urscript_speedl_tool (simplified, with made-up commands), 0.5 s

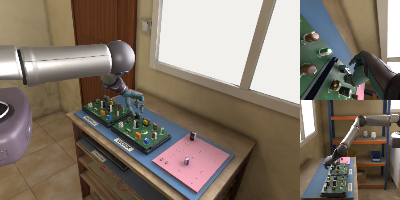R -31 526 899, 35 87 -35, 70 1 71, 23, tips 15 20 124, 15 73 126, 6 43 73, -10 42 64, -22 40 58. Camera 1407, 3 45 89, 100 -6 0

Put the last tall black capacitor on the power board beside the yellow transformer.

speedl(in_tool([-0.147, 0.047, 0.013, -0.08, 0.00, -0.13]), a=5)
rq_move(194)
set_thumb([0.000, 0.000, 0.000])
set_index([0.000, 0.000, 0.000])
set_middle([0.000, 0.000, 0.000])
set_ring([0.000, -0.002, 0.003])
set_little([0.001, -0.002, 0.003])
